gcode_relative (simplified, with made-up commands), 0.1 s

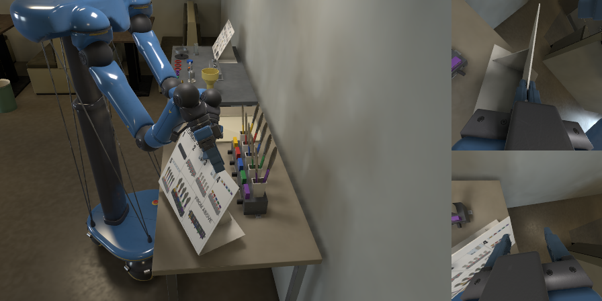R 596 -553 405, 50 -34 -80, 13 -88 46, 71. L 530 -376 298, 8 -73 -68, -69 -53 48, 7. Base. Camera 699 -1289 992, -9 81 -58, 99 14 4

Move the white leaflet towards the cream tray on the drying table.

T2 G91 G1 X-3.6 Y8.7 Z-1.8 A-0.3 B-0.1 C-3.0 S0.2
